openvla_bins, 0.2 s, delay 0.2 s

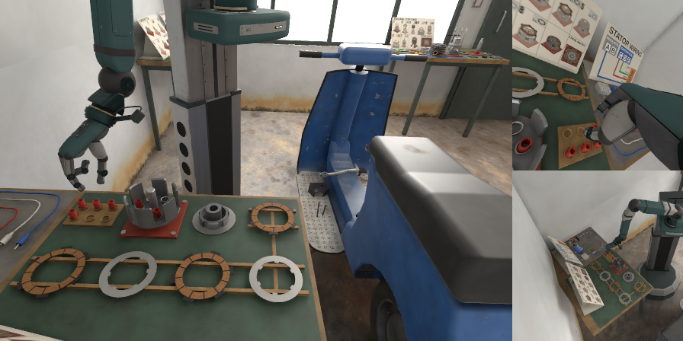R -377 27 643, -1 90 44, -66 33 -67, 14, tips 16 26 124, 15 67 126, 7 43 74. Base. Camera 499, 3 -83 -55

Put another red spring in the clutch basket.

108 133 136 113 168 132 38 128 128 128 128 128 128 128 128 128 128 128 128
